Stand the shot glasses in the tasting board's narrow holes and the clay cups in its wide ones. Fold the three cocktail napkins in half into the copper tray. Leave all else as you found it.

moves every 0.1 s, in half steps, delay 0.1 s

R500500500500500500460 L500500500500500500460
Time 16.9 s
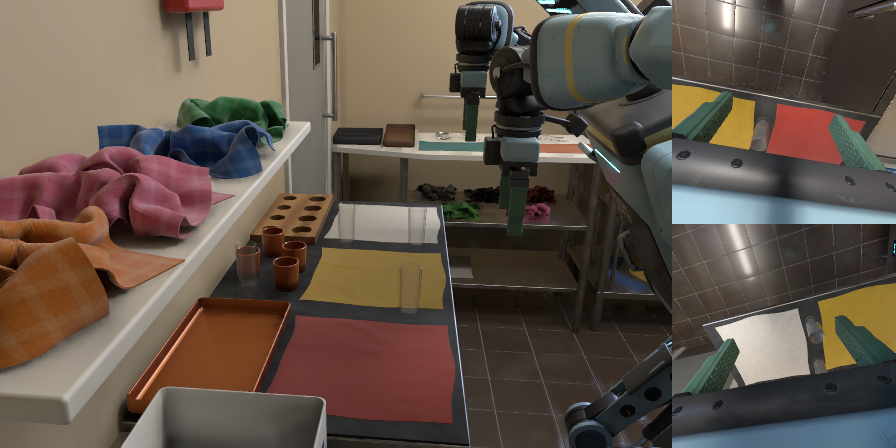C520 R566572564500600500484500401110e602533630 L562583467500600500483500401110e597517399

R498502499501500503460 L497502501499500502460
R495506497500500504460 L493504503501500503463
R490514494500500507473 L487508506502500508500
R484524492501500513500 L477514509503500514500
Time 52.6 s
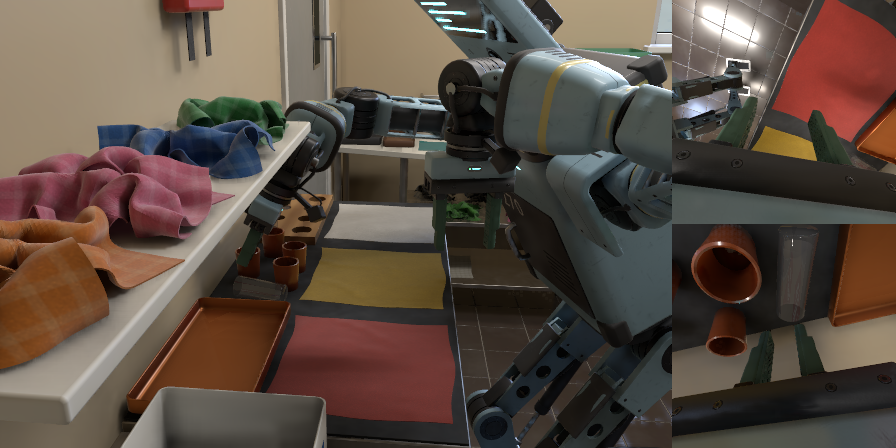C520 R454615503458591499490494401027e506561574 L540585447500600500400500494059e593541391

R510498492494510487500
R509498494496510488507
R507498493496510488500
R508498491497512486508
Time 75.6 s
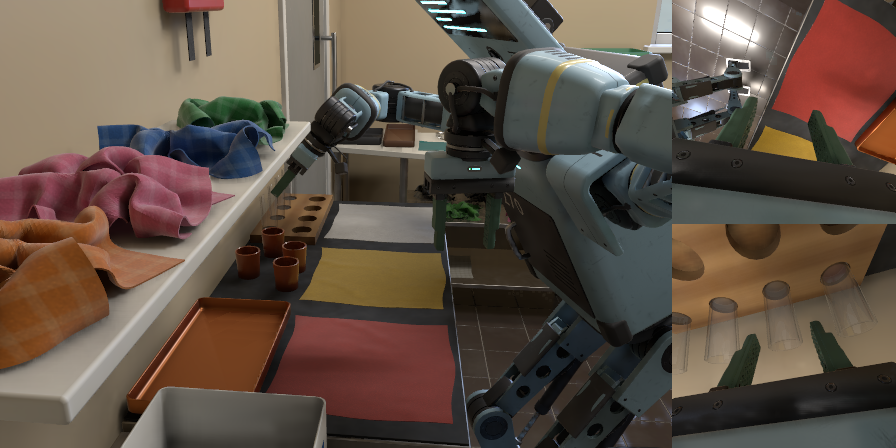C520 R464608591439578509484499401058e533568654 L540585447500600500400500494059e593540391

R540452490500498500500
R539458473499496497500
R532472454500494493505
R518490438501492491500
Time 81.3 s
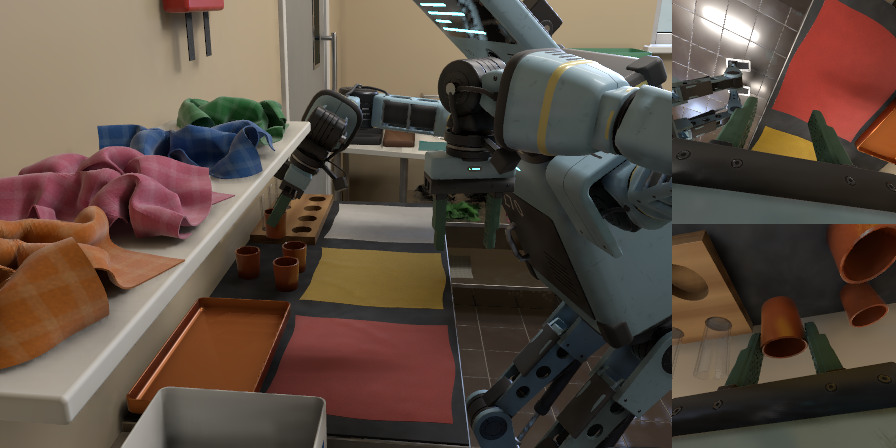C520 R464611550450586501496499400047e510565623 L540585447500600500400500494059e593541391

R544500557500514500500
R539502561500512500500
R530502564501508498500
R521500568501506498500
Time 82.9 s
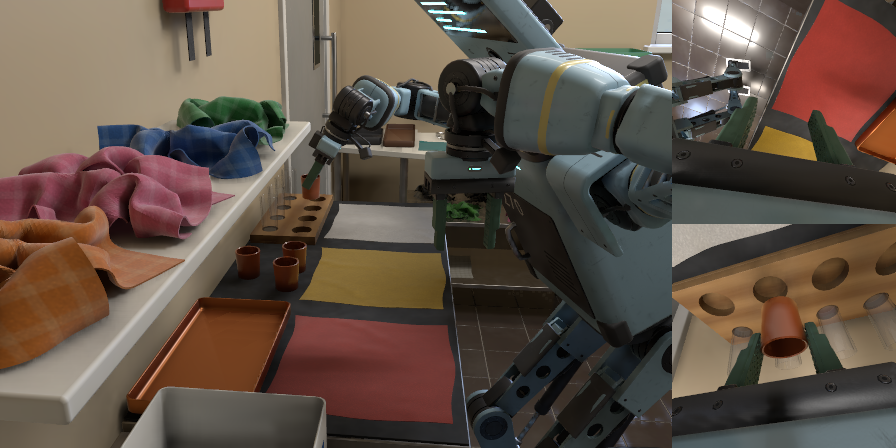C520 R480609608451587508484500401047e551568666 L540585447500600500400500494059e593541391

R508500569
R507502566
R505516548
R503528525
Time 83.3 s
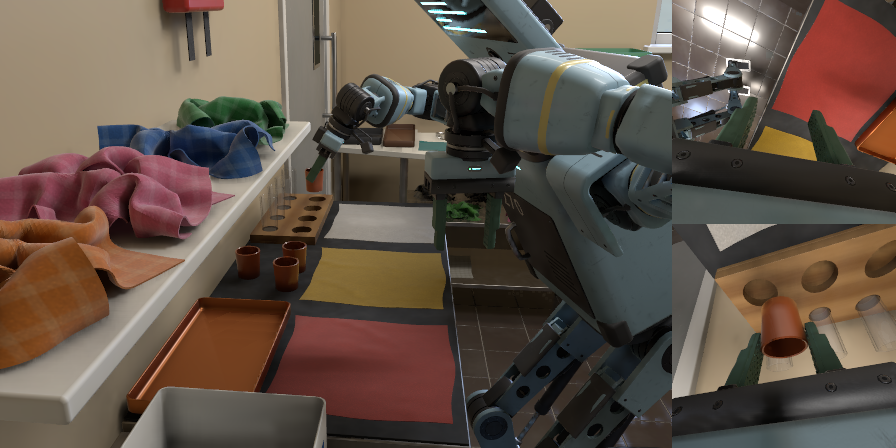C520 R482610624451587508484500401047e564570672 L540585447500600500400500494059e593541391

R501526510
R499516502
R500508500
hold
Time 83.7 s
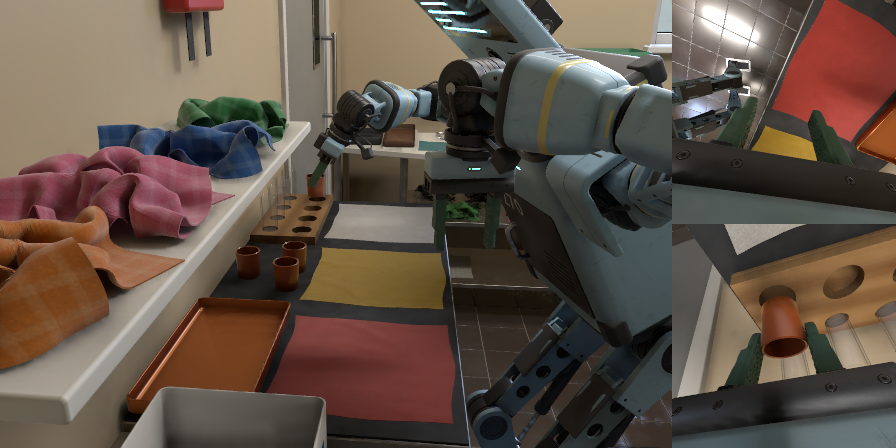C520 R483615627451587508484501401047e567571673 L540585447500600500400500494059e593541391

hold
R503500499
R503502499
R503506499
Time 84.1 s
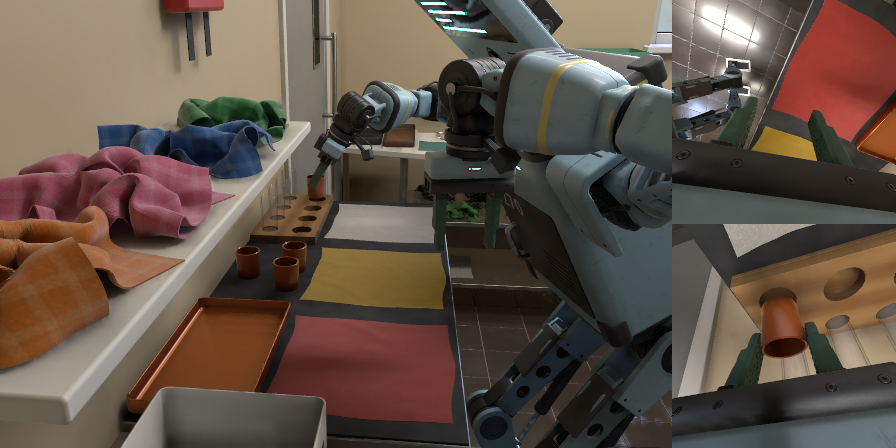C520 R483615627451587508484501401047e568571673 L540585447500600500400500494059e593541391

R503508499
R502508501
R500508500
R500510500
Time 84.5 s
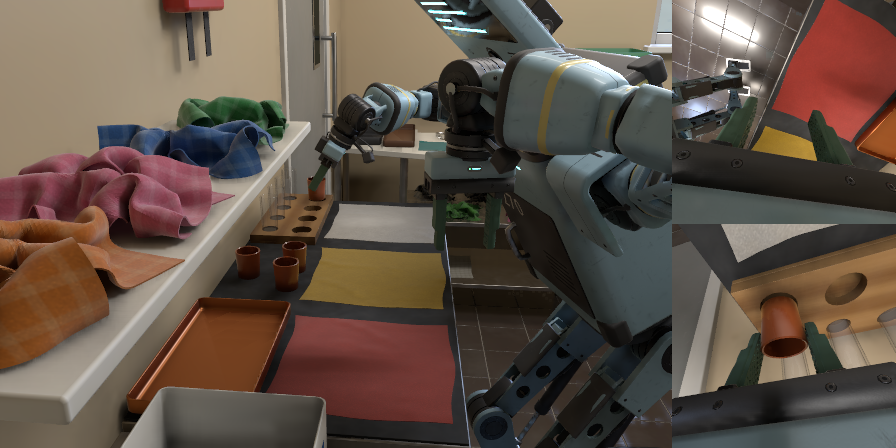C520 R483617627451587508484500401047e568571673 L540585447500600500400500494059e593541391

R500512500
R500512500
R500510500
R500508500
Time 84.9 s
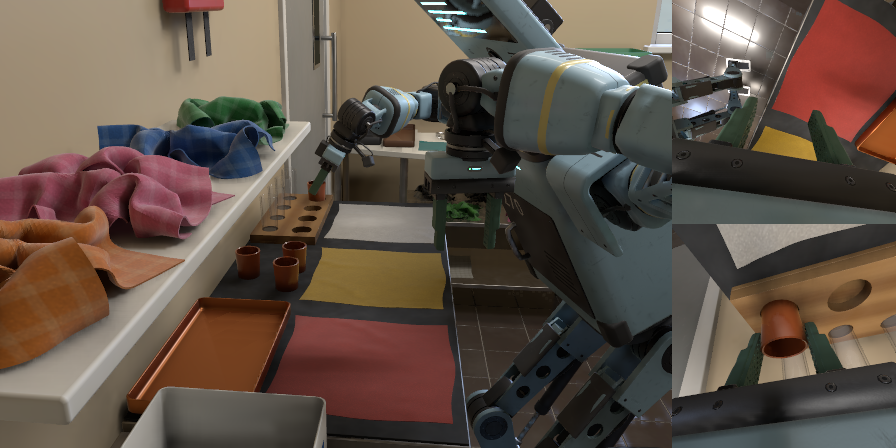C520 R483620627451587508484501401047e568571673 L540585447500600500400500494059e593541391

R500508500
hold
hold
R500502500500500500514
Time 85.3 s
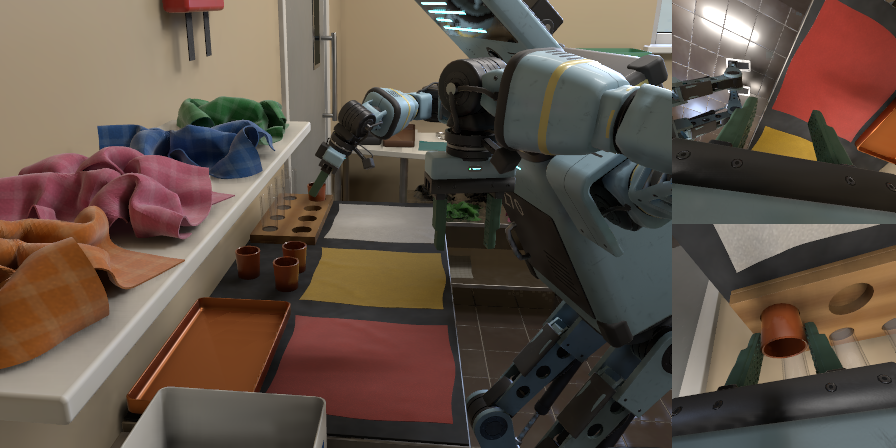C520 R483621627451587508484500401047e568571673 L540585447500600500400500494059e593541391

hold
hold
hold
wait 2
R503494499
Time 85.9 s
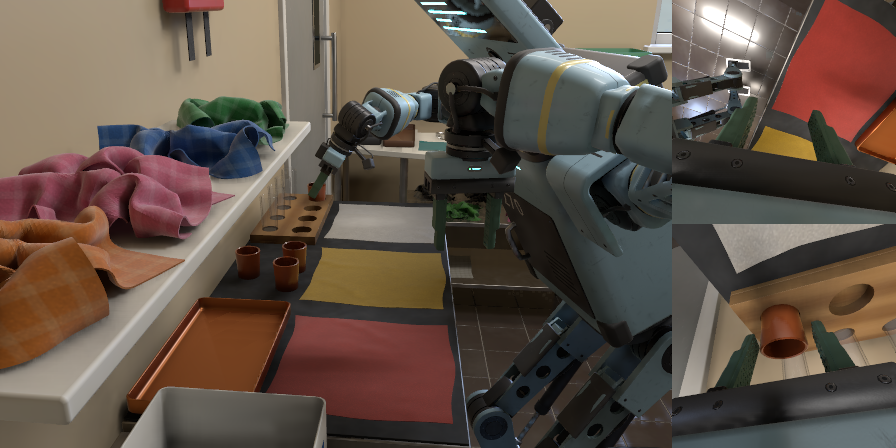C520 R483621627451587508484500401061e568571673 L540585447500600500400500494059e593541391

R507486500
R513474499
R521462497
R529450492
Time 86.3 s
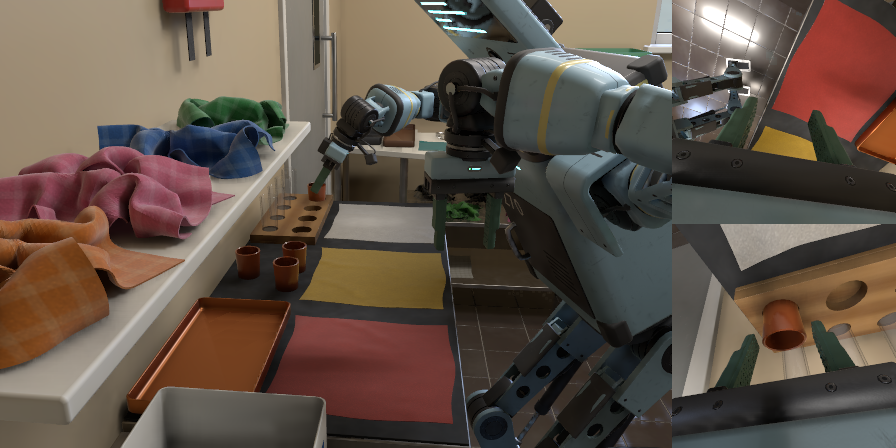C520 R486617627451587508484500401061e569571673 L540585447500600500400500494059e593541391

R533442486
R524452463
R509470442500502500500
R496488428500504500500
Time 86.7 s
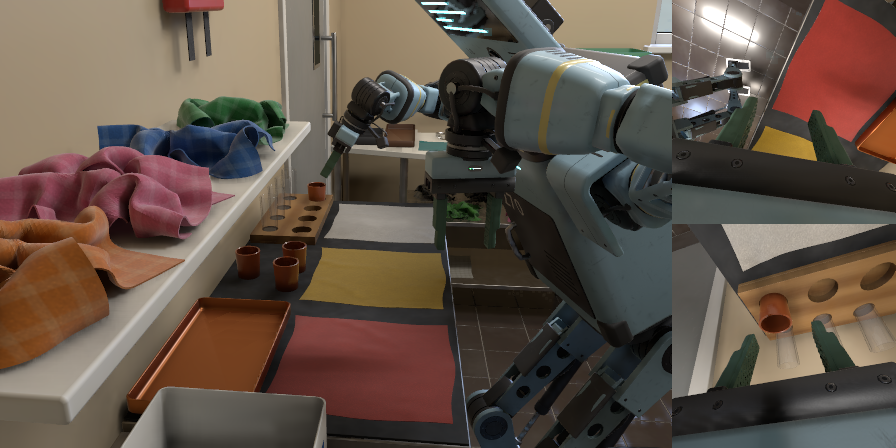C520 R491606621450586508484500401061e570570673 L541585447500600500400500494059e593541391

R490498422e419486474 Le500500500
R490500422500502500500
R490498422500504500500
R490502422
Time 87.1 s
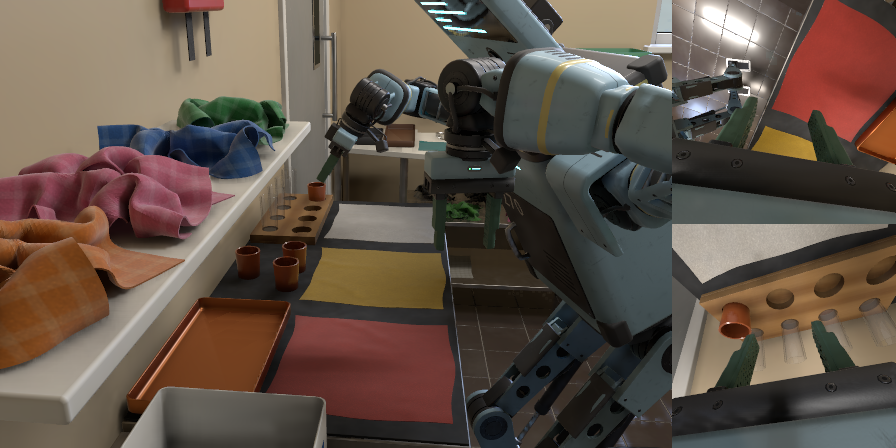C520 R490605606450586509482500402061e553567668 L540585447500600500400500494059e593541391

R490502422500502500503
R490500422500504500500e423484446
R489500424e429482440
R491500425500502500500
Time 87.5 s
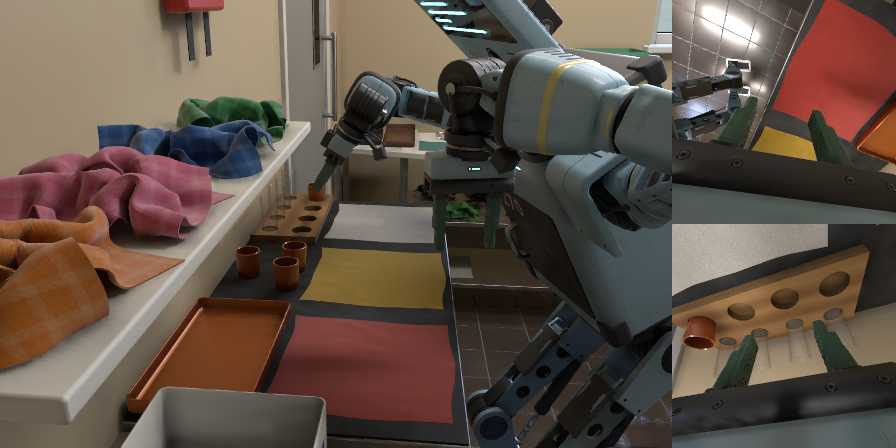C520 R487605587451586511479500402064e535565656 L540585447500600499400500494059e592541391

R492500424498502499500
R490500422498502499500
R490500422500502500503
R492500424500504500500
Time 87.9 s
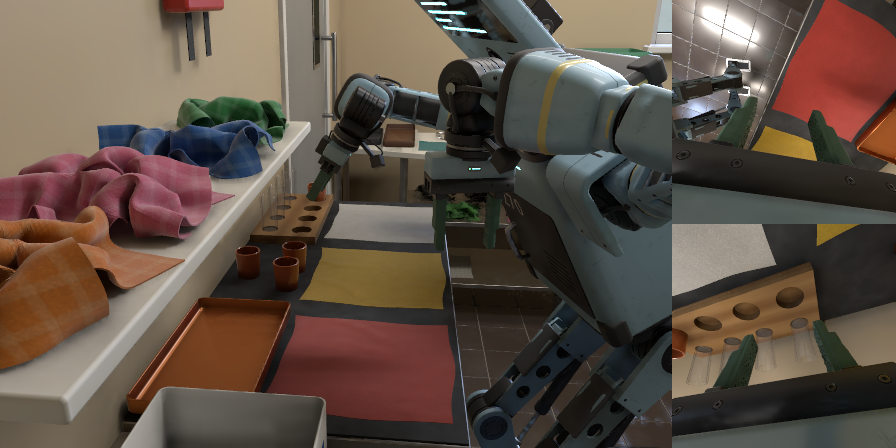C520 R485605570452587512477500403064e521562642 L540585447500600500400500494059e593541391

R492500424
R492500424499502502500
R492502424e469492423
R495504423500500500500e475482424
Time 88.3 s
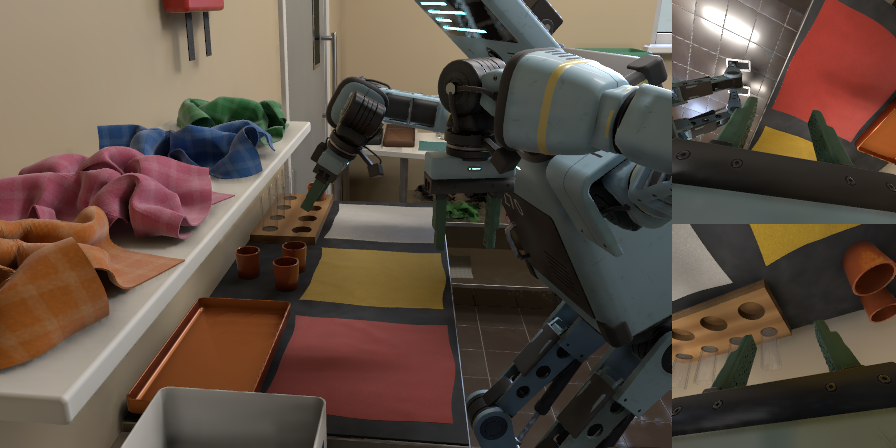C520 R483605555452587513475500403067e511561625 L540585447500600500400500494059e593541391

R498504422500500500503e480470423
R499506423e485476424
R500508426
R501506436
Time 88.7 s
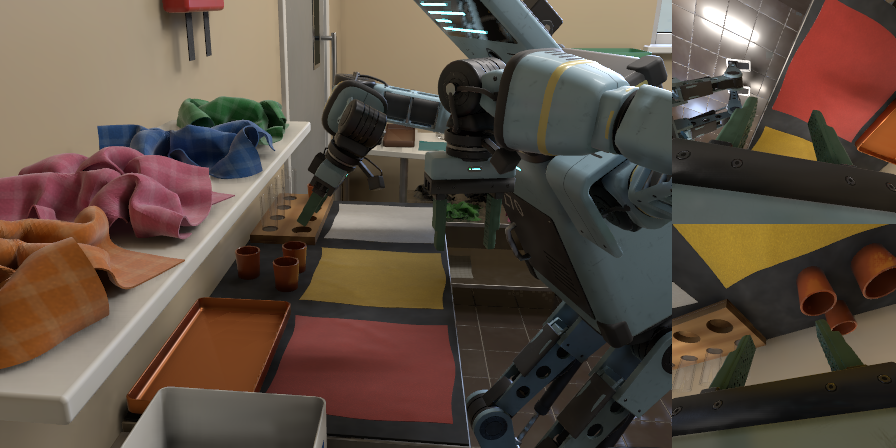C520 R482606536452587513474500403070e507557607 L540585446500600500400500494059e592541391

R501504451
R500502467
R500502481
R500502493
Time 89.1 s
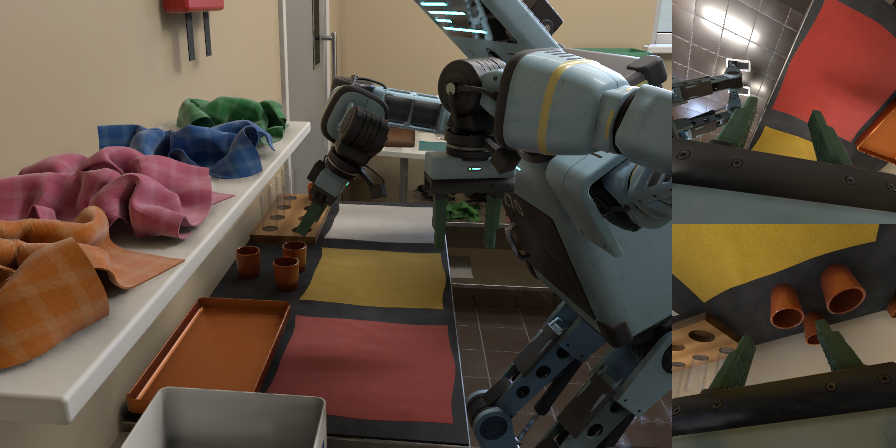C520 R482607527452587513474500403070e505557596 L540585447500600500400500494059e593541391

R499500497
hold
hold
R499502502
R497506501
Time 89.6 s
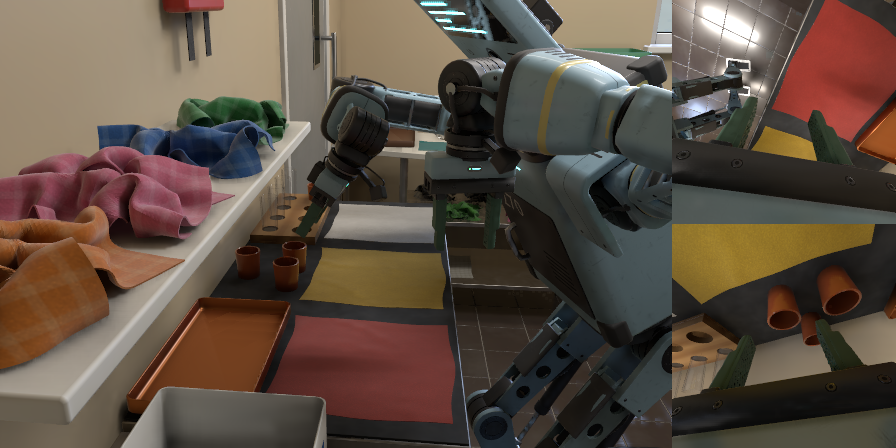C520 R482607525452587513474500403070e505557595 L540585447500600500400500494059e593541391

R494512501
R491516503500502500500
R488522504
R485528505
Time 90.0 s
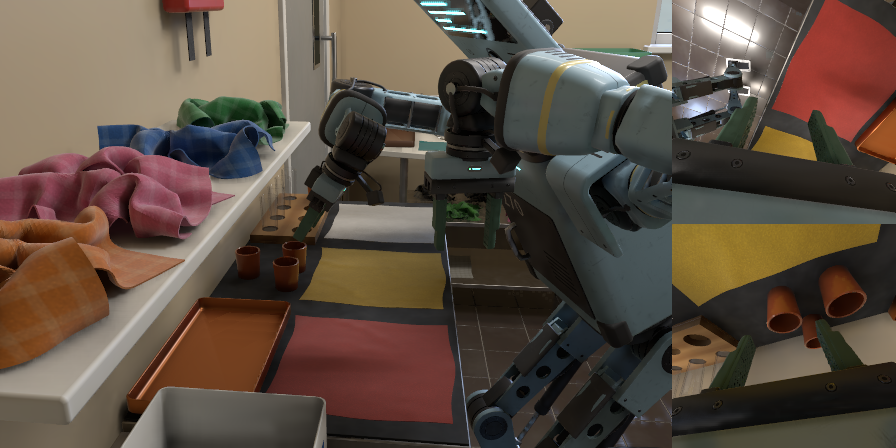C520 R480610526452587513474500404070e505558595 L540585447500600500400500494059e593541391

R483530504
R483528504
R485528505
R485528505
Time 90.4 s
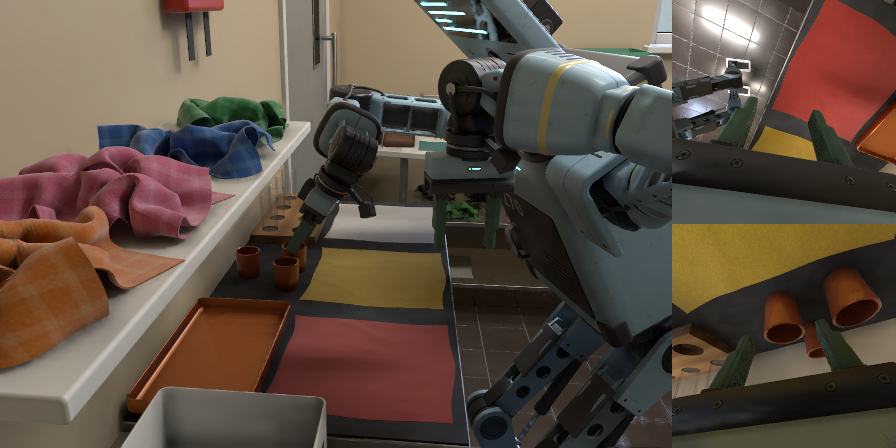C520 R477617527452587513474500404070e505562596 L540585447500600500400500494059e593541391

R485524505
R489518502
R494512501
R496506502
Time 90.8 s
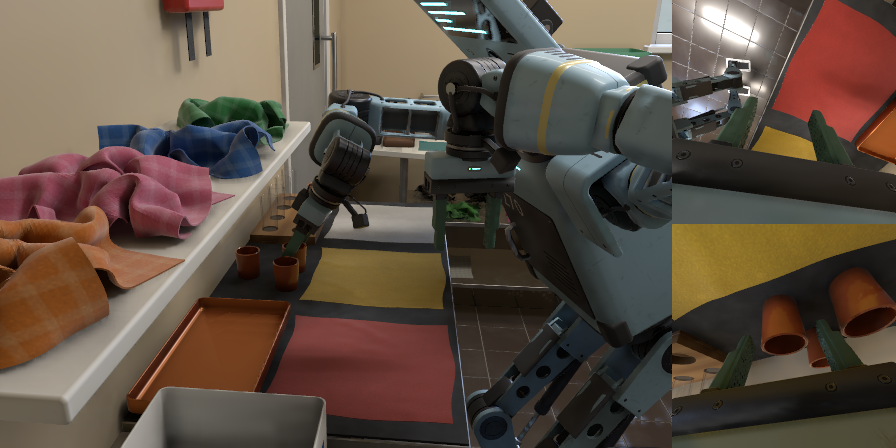C520 R474621528452587513474500404070e504565596 L540585447500600500400500494059e593541391

R497502501
hold
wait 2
R500500500500500500492
hold
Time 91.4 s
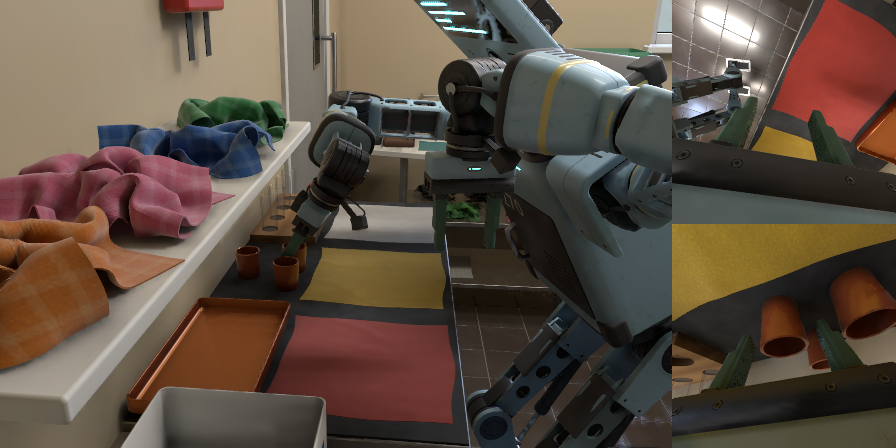C520 R474622528452587513474500404070e504565596 L540585447500600500400500494059e593541391

R500500500500500500492
R500500500500500500492
R500500500500500500492
R500500500500500500492
